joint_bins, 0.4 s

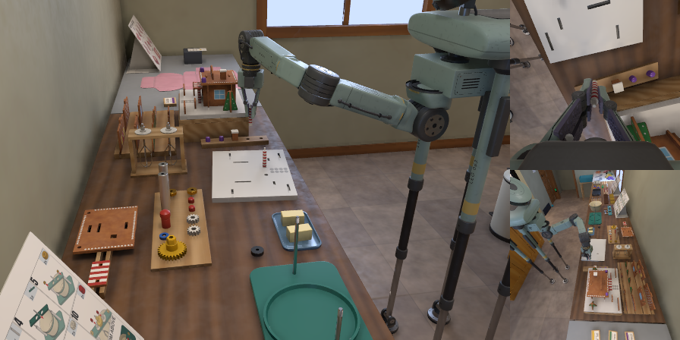R joints -3 109 85 79 72 98 35, 673 -359 141, 1 0 -100, 92 -39 1, 9. Torso joints 603. Base. Camera 1056 1127 678, -23 -86 -45, -97 26 1

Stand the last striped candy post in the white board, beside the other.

80 136 109 158 115 135 124 0 128 128 128 128
